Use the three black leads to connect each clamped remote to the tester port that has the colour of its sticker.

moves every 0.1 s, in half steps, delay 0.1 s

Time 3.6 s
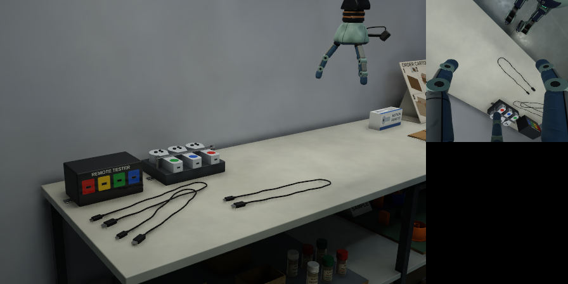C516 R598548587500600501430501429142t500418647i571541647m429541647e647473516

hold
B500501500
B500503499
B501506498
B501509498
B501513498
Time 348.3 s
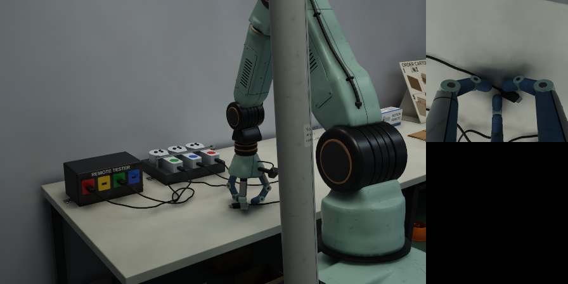C516 R524629539505600502404505473021t500482632i516509633m484510633e540490501

R500504500
R500504500
R500504500
R500504500
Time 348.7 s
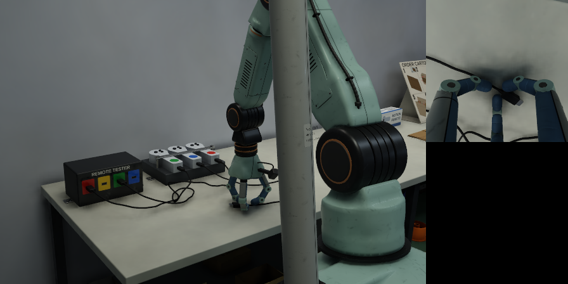C516 R524630539505600502404505473021t500482632i516509633m484510633e540490501

R500500500
hold
Rt500499501
hold
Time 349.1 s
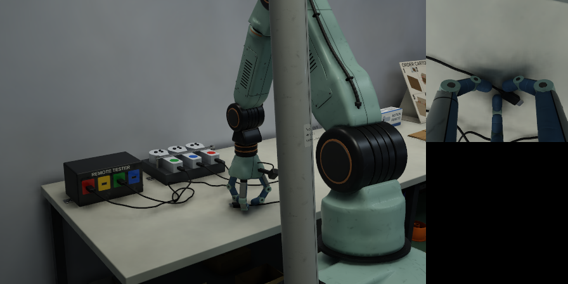C516 R524630539505600502404505473021t500482632i516509633m484510633e540490501

Rt500499502
hold
Rt500504501i496498500m504497500
R500502500499500502500
Rt500505500i499500500m500499500
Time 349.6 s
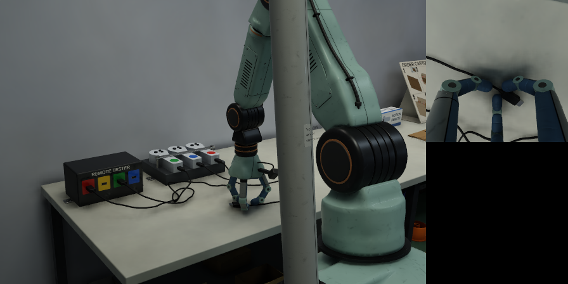C516 R525630539505600502404505473017t500484633i515508633m485508633e540490501

Rt500504500i501501500
R498502499t500504500i502501500
Rt500504501m499501500
Rt500504501
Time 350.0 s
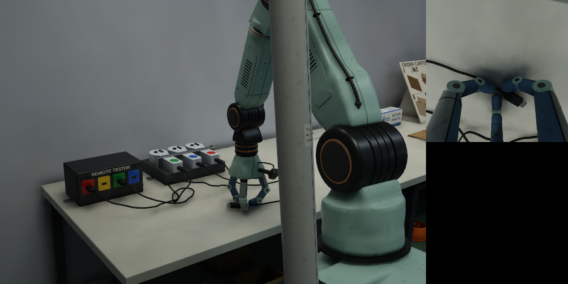C516 R524630538504600502404505473014t500489632i515509633m485508633e540490501

Rt500504501
Rt500504501
Rt500504501
Rt500504501
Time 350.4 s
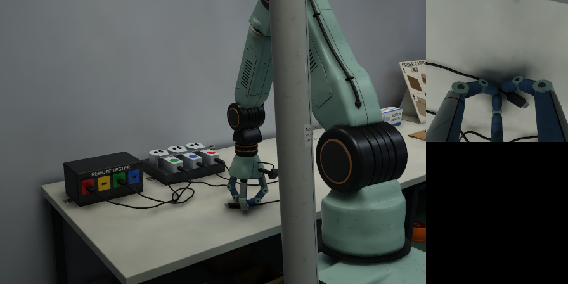C516 R524630538504600502404505473011t500495632i515509633m485509633e540490501

Rt500505501
Rt500503498i494496497m506497497
Rt500500501i499499500m501499500
Rt500500501i496498500m504498500
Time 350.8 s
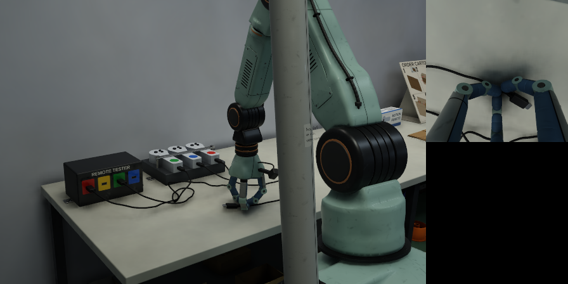C516 R524630538504600502404505473004t500500631i513507632m487507632e540490501

Ri497498501m503498501
Ri496498500m504498500
Ri495497500m505497500
Ri495497499m505497499
Ri494497499m506497499
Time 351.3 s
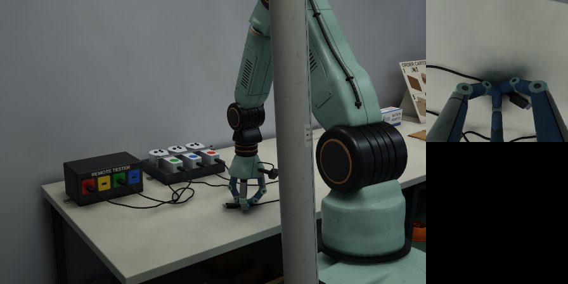C516 R524630538504600502404505473000t500500632i511506634m489506634e540490501

Ri494497498m506497498
Ri493496498m507496498
Rt500501500
Ri492496498m508496498
hold
R502504501i491496497m509496497
hold
Rt500504497i492497494m508497494
Rt500513489i479490482m521490482
Rt500521479i470484466m530484466
Rt500525474i467482458m533482458
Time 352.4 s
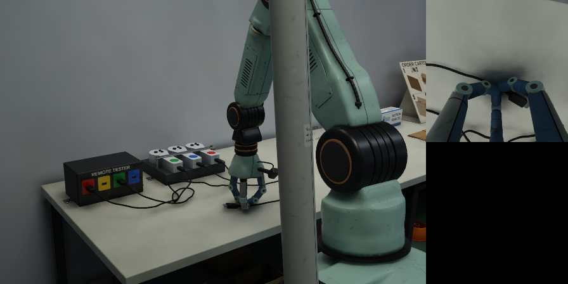C516 R524629538504600502404505473000t500499634i509504635m491504635e540490501

Ri468483460m532483460
hold
R500500500
R500496500
R500492500
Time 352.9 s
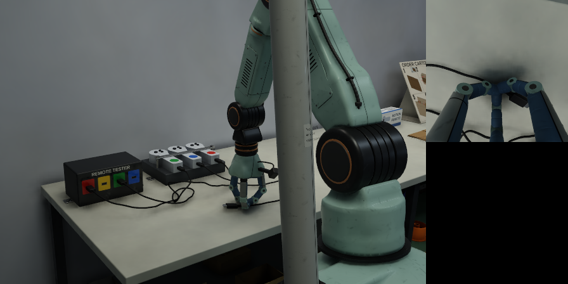C516 R524629538504600502404505473000t500499633i508504634m492504634e540490501

R500488500
R500486500
R500486500
R500488500
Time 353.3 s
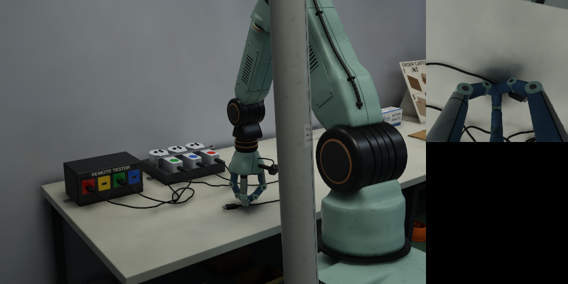C516 R524626538504600502404505473000t500499633i508504634m492504634e541488499

R500490500t500496499i497499499m503499499
Ri497500499m503500499
Ri496500498m504500498
Rt500511489i480492482m519492482
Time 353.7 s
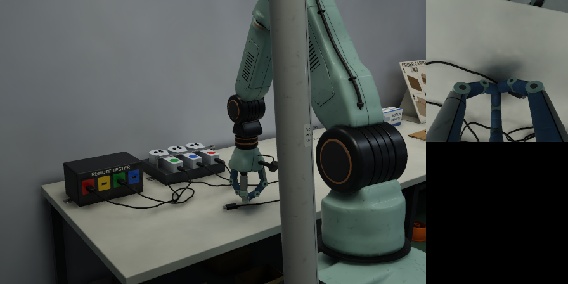C516 R524625538504600502404505473000t500495633i509503635m491503635e542487498

Rt500509492i483493486m517493486
Rt500507493i487495489m513495489
R498500499501498498500t500499497i495499494m505499494
R494500499500496496500t500488500i506506499m494506499
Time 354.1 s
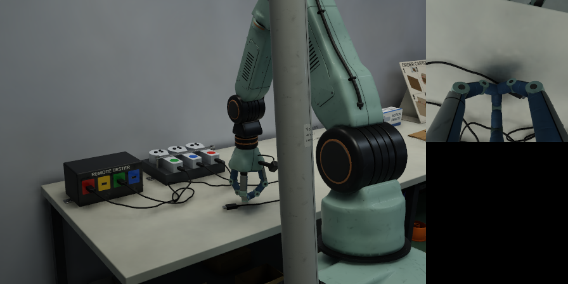C516 R524625539505600502404505473000t500495632i507503633m493503633e542487498

R489500499500492496500t500484501i511509501m489509501
R487500498503492495500
R487500498503492495500i507504501m493504501
R487500498501492494500t500499500i502501500m498501500
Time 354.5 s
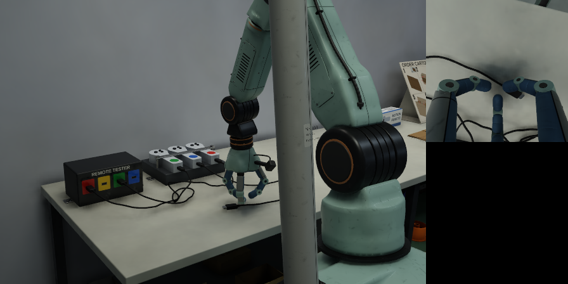C516 R522625538508600503406509468024t500480632i516511633m484511633e540488498

R492500498500494496500t500501500i500499500m500499500
R496500498501496498500
R498500499t500501500
Rt500501500i499499500m501499500
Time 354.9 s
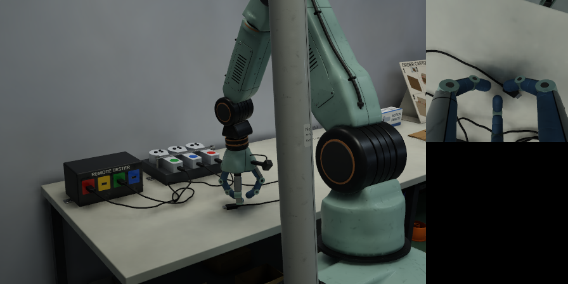C516 R521625538511599504407511464024t500480632i517511633m483511633e538488497

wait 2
R500502500t500501500i499499500m501499500
R499504497500506500500
R499506497500510500500
R499508497500508500500
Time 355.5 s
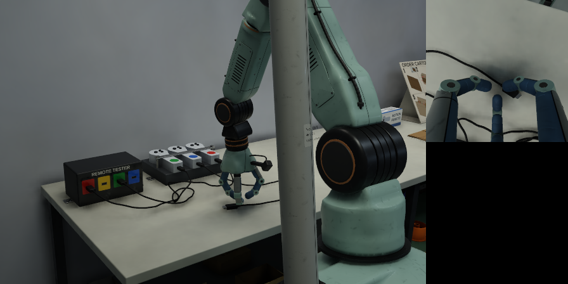C516 R520625538511599504407511466021t500481632i516510633m484510633e538488497

R498510499500506500500
R500510500
R500510500
R501510498
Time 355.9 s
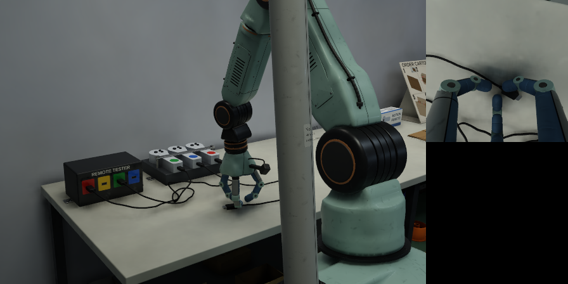C516 R520627537511599503405511470021t500482632i516509633m484510633e537489499

R500508500
R500506500
R500504500
R500504500
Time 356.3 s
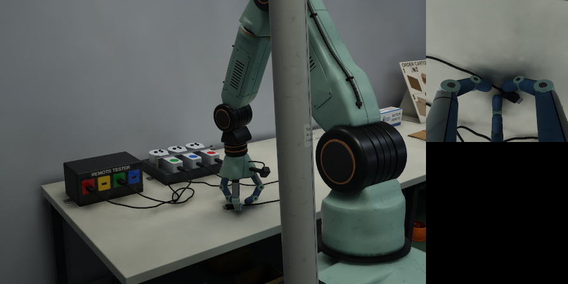C516 R520629537511599503405511470021t500482632i516509633m484509633e537490500

R500504500
R500504500
R500504500
R500504500
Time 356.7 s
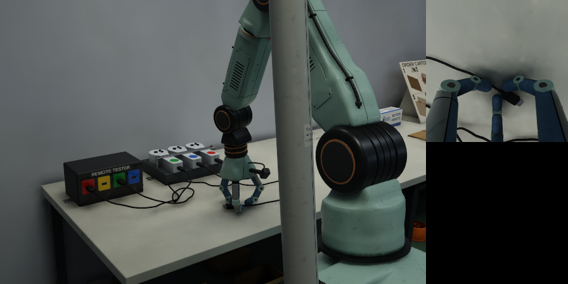C516 R520630537511599503405511470021t500482632i516509633m484509633e536491500

R500504500
R500500500
hold
Rt500500501
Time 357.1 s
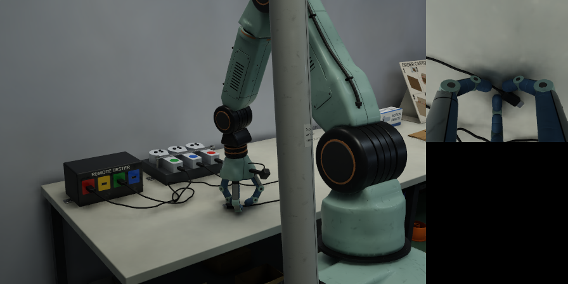C516 R520630537511599504405511470021t500482632i516509633m484509633e536491500

hold
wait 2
Rt500503500i497498500m503498500
Rt500505500i496497500m504497500
Ri495497500m504497500
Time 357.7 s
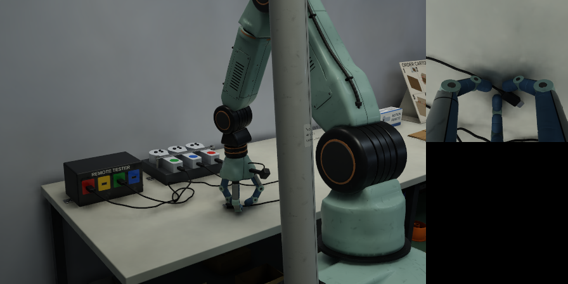C516 R520630537511599503405511470020t500482633i516509633m485509633e536491500

Rt500504500i495498500m505497500
Rt500504500i495498500m505497500
Ri495497500m505497500
Rt500504501i495497500m505497500
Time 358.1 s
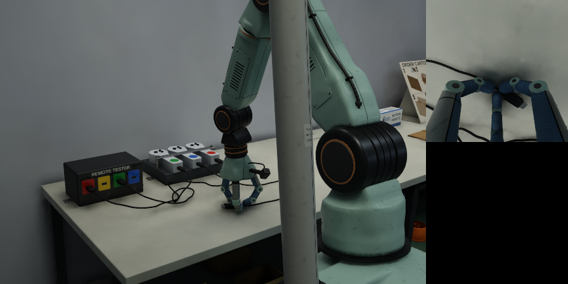C516 R520630537511599503405511470007t500488632i510506633m490505633e536491500

Rt500504501i495497500m505497500
Rt500499500i495497499m505497499
Rt500503498i495497496m505497496
Rt500513490i482489483m518490483
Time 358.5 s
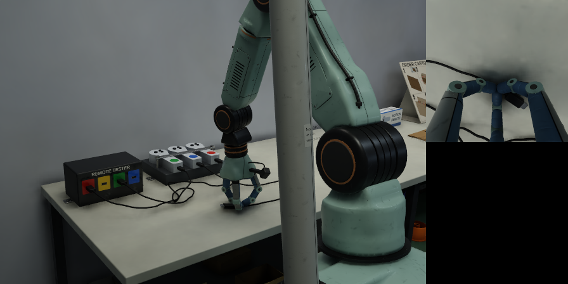C516 R520629537511599504405511470002t500490634i507504635m493504635e536491500

Rt500521483i473485469m527486469
Rt500523479i470484461m531485461
hold
Ri470484462m530485462
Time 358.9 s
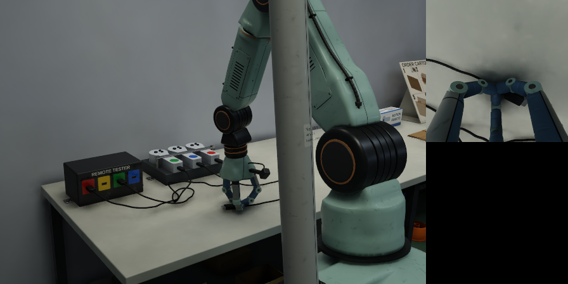C516 R520630537511599503405511470000t500493632i507502633m493502633e536491500

hold
hold
hold
hold
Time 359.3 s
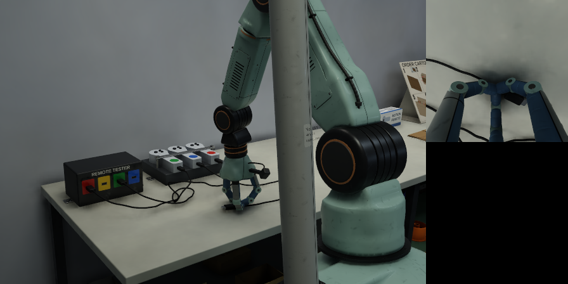C516 R520630537511599503405511470000t500494632i507502633m493502633e536491500

Ri469484462
Rt500522478
hold
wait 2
R500498500
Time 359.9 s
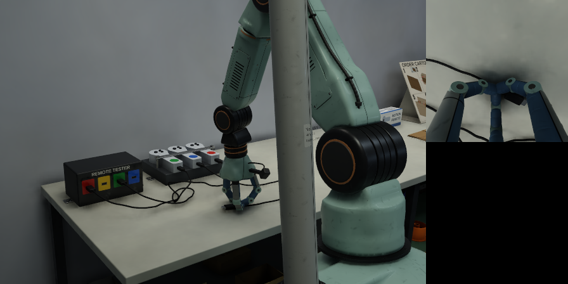C516 R520630537511599503405511470000t500494632i507502633m493502633e536491500

R500496500
R500492500m531485462
R500488500
R500486500
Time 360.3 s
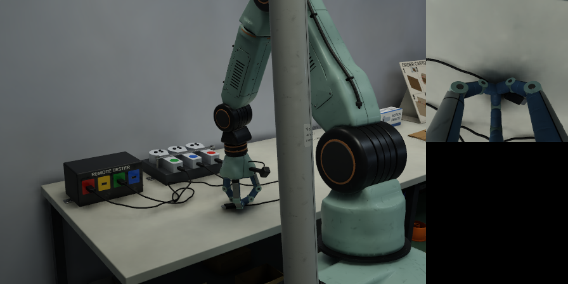C516 R520628537511599503405511470000t500494632i506502633m493501633e537490500

R500484500
R500486500
R500490500
hold
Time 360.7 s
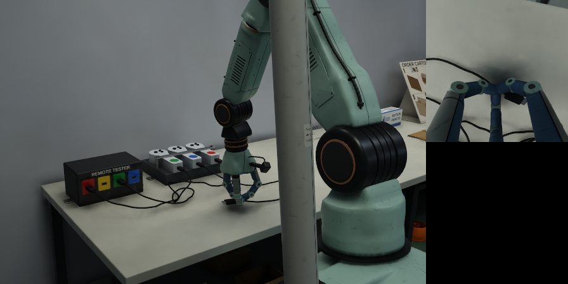C516 R520625537511599503405511470000t500494632i507502633m493501633e538488498

hold
hold
hold
hold
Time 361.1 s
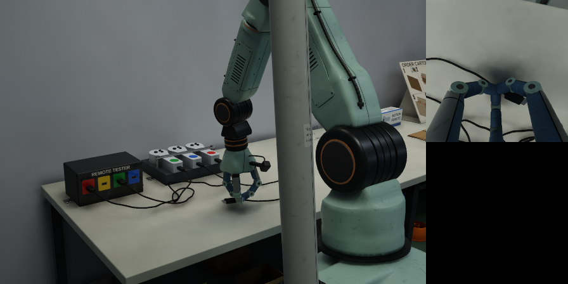C516 R520625537511599503405511470000t500494632i507502633m493501633e538488497

hold
hold
hold
hold
hold
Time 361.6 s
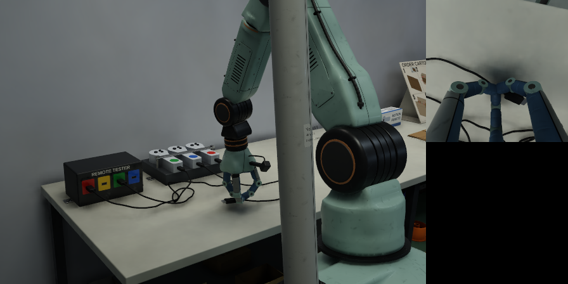C516 R520625537511599503405511470000t500494632i507502633m493501633e538488497

R491494495500510500500
R480486490500520500500
R468478484500528500500
R457474478500536500500
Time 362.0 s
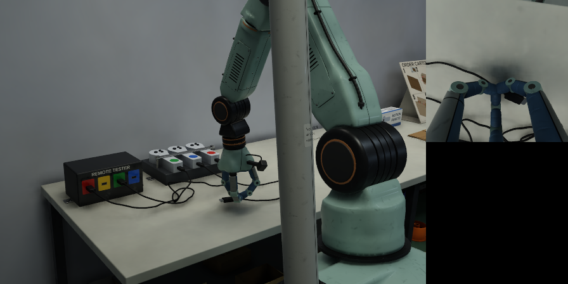C516 R518624536511599503403511477000t500494632i507502633m493501633e538488496

R450470475498542499500
R442468473497546501500
R433466473497550501500
R428468475496550503500
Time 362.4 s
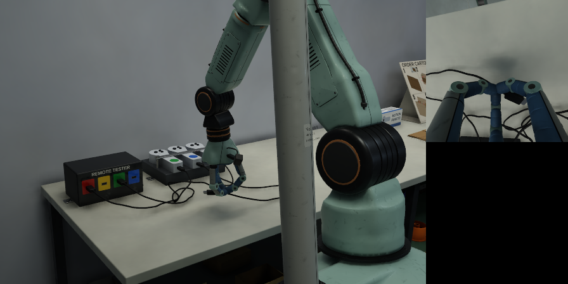C516 R508617531512599499401512508000t500494632i507502633m493501633e536486492

R424472477496548503500
R421476483496548503500
R415480491498550504500
R414488501498548504500
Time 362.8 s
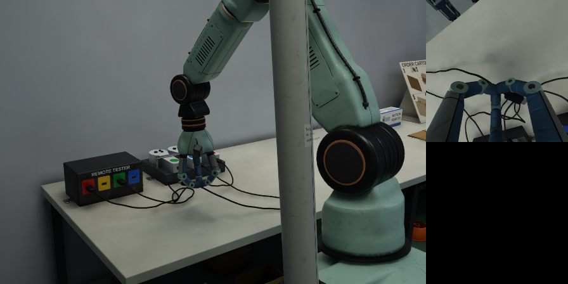C516 R491610526509599493411511544000t500494632i507501633m493501633e532487490

R417498514498546504500m531485462
R418506528498544504500
R426516541498538504500
R430524550501530503500
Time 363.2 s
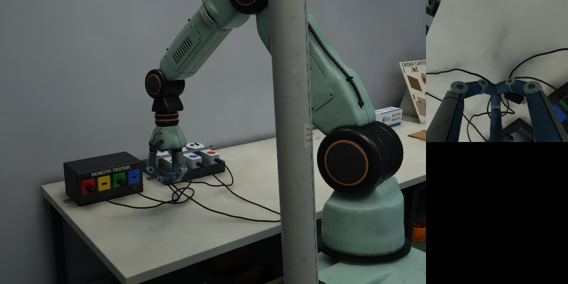C516 R472609528504599490432510572000t500494632i507501633m493501633e523493493

R444530553501518503500
R459532551
R472528542501502503500
R481520529
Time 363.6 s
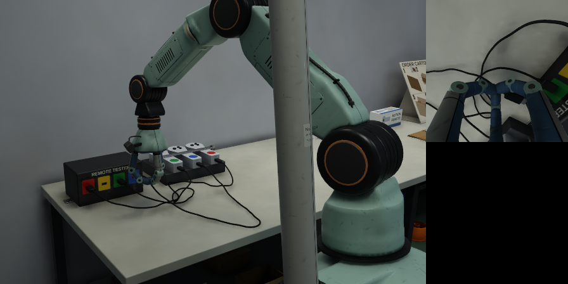C516 R459616539501599489443510582000t500494632i507501633m493501633e515505501

R491510513
R498502504500500500500
hold
hold
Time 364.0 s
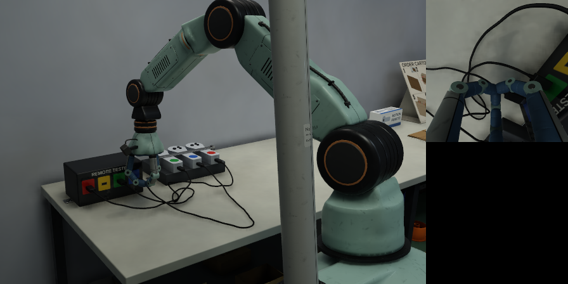C516 R457618543501599489444510582000t500494632i507501633m493501633e513509503

R499500502501500498500
R496500504503502495500
R495500506504502493500
R495500506501502494500
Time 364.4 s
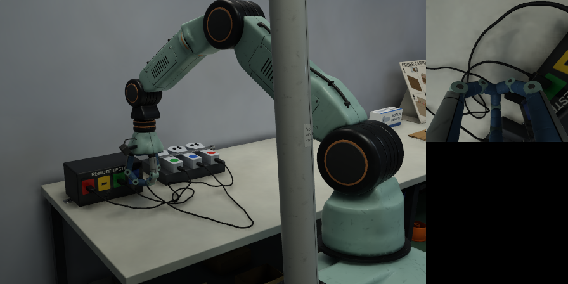C516 R456618544503599490444510582000t500494632i507501633m493501633e512510503

R496500504500502496500
R498498504502500496500
R499500502501500498500
hold
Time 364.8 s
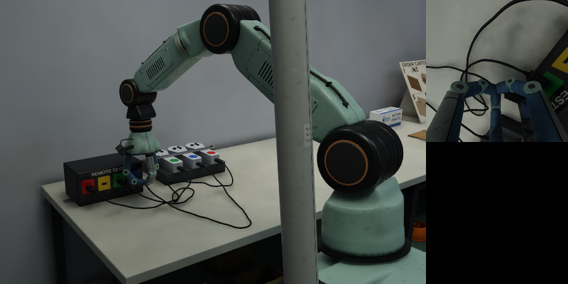C516 R455618545506599491445511583000t500494632i507501633m493501633e511512504

R500500500
hold
hold
R499500502
R498500504
